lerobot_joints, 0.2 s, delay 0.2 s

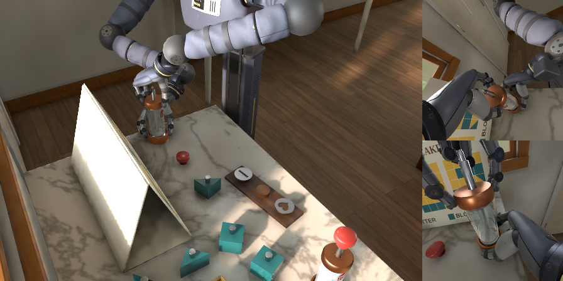R joints 55 9 -103 103 -8 -93 160, 477 94 19, 51 55 -67, 76 -64 5, 59, tips 15 9 124, 24 83 125, 7 83 125, -10 43 56, -22 42 51. L joints 108 44 -120 109 115 -36 -29, 479 97 145, 0 0 -100, -21 98 0, 52, tips 15 -13 124, 23 -81 125, 6 -80 125, -10 -43 56, -22 -42 51. Torso joints 740. Base. Camera 1091 816 787, -59 -48 -65, -63 77 0
{"right_j1.pos": 54.9, "right_j2.pos": 8.8, "right_j3.pos": -103.2, "right_j4.pos": 103.0, "right_j5.pos": -7.5, "right_j6.pos": -92.9, "right_j7.pos": 160.1, "right_grip.pos": 61, "right_thumb_x.pos": 15.1, "right_thumb_y.pos": 9.3, "right_thumb_z.pos": 124.5, "right_index_x.pos": 23.6, "right_index_y.pos": 83.2, "right_index_z.pos": 125.3, "right_middle_x.pos": 6.9, "right_middle_y.pos": 83.0, "right_middle_z.pos": 125.0, "right_ring_x.pos": -10.2, "right_ring_y.pos": 42.8, "right_ring_z.pos": 56.1, "right_little_x.pos": -22.0, "right_little_y.pos": 41.8, "right_little_z.pos": 51.3, "left_j1.pos": 107.6, "left_j2.pos": 44.3, "left_j3.pos": -120.0, "left_j4.pos": 108.9, "left_j5.pos": 115.0, "left_j6.pos": -35.7, "left_j7.pos": -29.5, "left_grip.pos": 54, "left_thumb_x.pos": 14.9, "left_thumb_y.pos": -13.3, "left_thumb_z.pos": 124.0, "left_index_x.pos": 23.4, "left_index_y.pos": -80.7, "left_index_z.pos": 125.4, "left_middle_x.pos": 5.9, "left_middle_y.pos": -80.0, "left_middle_z.pos": 124.9, "left_ring_x.pos": -10.4, "left_ring_y.pos": -43.4, "left_ring_z.pos": 55.6, "left_little_x.pos": -22.0, "left_little_y.pos": -41.6, "left_little_z.pos": 50.8, "t1.pos": 739.9, "forward.pos": 0.0, "left.pos": 0.0, "turn_left.pos": 0.0}

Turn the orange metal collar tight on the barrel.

{"right_j1.pos": 54.9, "right_j2.pos": 8.8, "right_j3.pos": -103.3, "right_j4.pos": 103.0, "right_j5.pos": -7.6, "right_j6.pos": -92.7, "right_j7.pos": 160.1, "right_grip.pos": 46, "right_thumb_x.pos": 16.0, "right_thumb_y.pos": 40.4, "right_thumb_z.pos": 119.4, "right_index_x.pos": 22.5, "right_index_y.pos": 67.1, "right_index_z.pos": 123.3, "right_middle_x.pos": 6.9, "right_middle_y.pos": 69.4, "right_middle_z.pos": 122.3, "right_ring_x.pos": -10.6, "right_ring_y.pos": 42.4, "right_ring_z.pos": 55.7, "right_little_x.pos": -21.6, "right_little_y.pos": 41.8, "right_little_z.pos": 51.2, "left_j1.pos": 95.3, "left_j2.pos": 36.6, "left_j3.pos": -104.7, "left_j4.pos": 90.6, "left_j5.pos": 130.9, "left_j6.pos": -67.8, "left_j7.pos": -78.8, "left_grip.pos": 39, "left_thumb_x.pos": 15.9, "left_thumb_y.pos": -31.0, "left_thumb_z.pos": 121.3, "left_index_x.pos": 22.7, "left_index_y.pos": -72.0, "left_index_z.pos": 124.6, "left_middle_x.pos": 6.0, "left_middle_y.pos": -71.5, "left_middle_z.pos": 123.3, "left_ring_x.pos": -10.7, "left_ring_y.pos": -43.7, "left_ring_z.pos": 55.4, "left_little_x.pos": -21.6, "left_little_y.pos": -41.6, "left_little_z.pos": 50.7, "t1.pos": 740.0, "forward.pos": 0.0, "left.pos": 0.0, "turn_left.pos": 0.0}
